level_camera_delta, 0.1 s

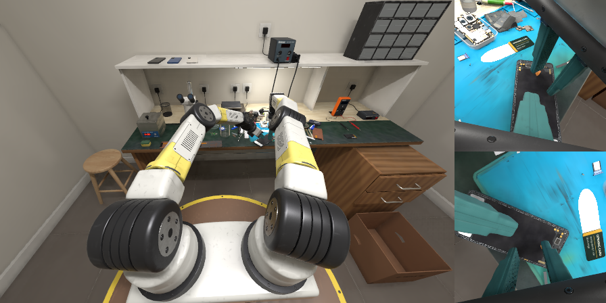R 292 624 881, 5 100 5, 24 -6 97, 36. L 238 624 871, 60 71 36, 51 0 -86, 0. Camera 660, 0 66 75, 100 0 0

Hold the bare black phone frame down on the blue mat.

R501500503502518501496 L500500500500502500500
